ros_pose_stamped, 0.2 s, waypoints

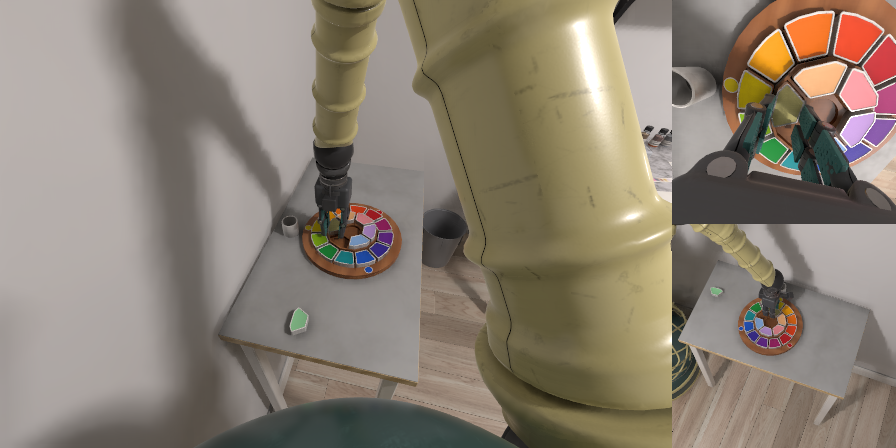R 661 -189 55, 0 0 -100, -50 -87 0, 33. Base. Camera 128 -25 609, 68 -22 -70, -30 -95 0
pose: {position: {x: 0.6612, y: -0.1895, z: 0.0548}, orientation: {x: 0.966, y: -0.259, z: -0.001, w: 0.002}}
gripper: {position: 0.0329}
base: {forward: 0.0000, left: 0.0000, turn_left: 0.000}

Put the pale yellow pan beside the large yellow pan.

pose: {position: {x: 0.6612, y: -0.1895, z: 0.0528}, orientation: {x: 0.964, y: -0.265, z: -0.002, w: 0.002}}
gripper: {position: 0.0250}
base: {forward: 0.0001, left: 0.0000, turn_left: 0.000}
